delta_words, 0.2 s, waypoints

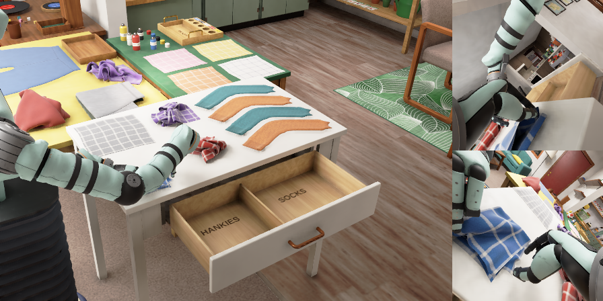R -173 972 1348, 0 100 0, -54 0 84, 19, tips 13 17 104, 13 62 105, 6 36 61. L -251 976 1260, 58 81 0, -81 58 1, 0, tips 12 -33 106, 14 -44 106, 6 -38 53. Base. Camera 1853, 1 55 84, 100 -2 0

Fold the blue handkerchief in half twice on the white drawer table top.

R right 4 up 7 near 3 open 3t500498500i500502500m500501502 L right 0t502480492i503519492m500500500 B500500500
